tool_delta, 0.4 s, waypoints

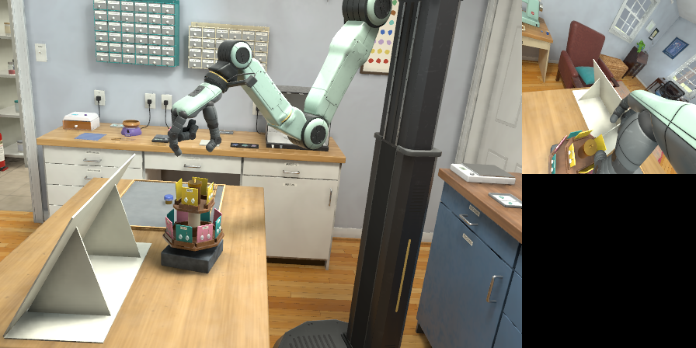R -146 296 1068, 3 100 -2, -83 1 -56, 41, tips 22 16 140, 20 101 144, 8 52 89, -13 48 80. Base. Camera 601, 2 31 95, 100 -6 0

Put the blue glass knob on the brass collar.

R500500500500500500539t497471508i500524505m500500500r500501499 B500500500
